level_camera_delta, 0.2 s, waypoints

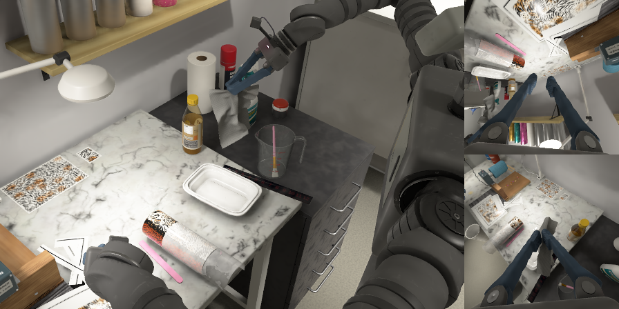R 42 656 1035, -70 69 -17, -23 0 97, 1. L -194 760 563, -26 71 66, -96 -24 -12, 22. Camera 1047, 4 65 76, 100 -6 0

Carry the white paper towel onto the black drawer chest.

R570490560500504499499 L500499499500500501500
